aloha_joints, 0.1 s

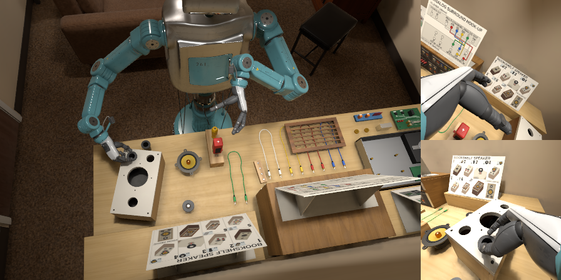R joints 3 53 11 89 92 -64 -2, 444 -414 1002, 0 62 -78, 100 0 0, 14, tips 15 26 124, 15 66 126, 6 43 74. L joints 76 20 -56 130 30 -104 147, 464 -7 1281, 47 -78 -42, -77 -59 24, 96, tips 15 12 123, 21 -106 124, 4 -106 125. Torso joints 402. Base. Camera 922 -166 2238, -37 9 -92, 15 99 4
[1.325, 0.347, -0.986, 2.269, 0.521, -1.808, 2.569, 1.00, 0.015, 0.012, 0.123, 0.021, -0.106, 0.124, 0.004, -0.106, 0.125, 0.049, 0.929, 0.201, 1.549, 1.612, -1.120, -0.030, 0.14, 0.015, 0.026, 0.124, 0.015, 0.066, 0.126, 0.006, 0.043, 0.074, 0.402, 0.000, 0.000, 0.000]

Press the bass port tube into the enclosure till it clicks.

[1.325, 0.347, -0.986, 2.269, 0.521, -1.808, 2.569, 1.00, 0.015, 0.012, 0.123, 0.021, -0.106, 0.124, 0.004, -0.106, 0.125, 0.050, 0.928, 0.200, 1.548, 1.612, -1.120, -0.031, 0.04, 0.015, 0.030, 0.123, 0.016, 0.062, 0.124, 0.006, 0.044, 0.074, 0.402, 0.000, 0.000, 0.000]
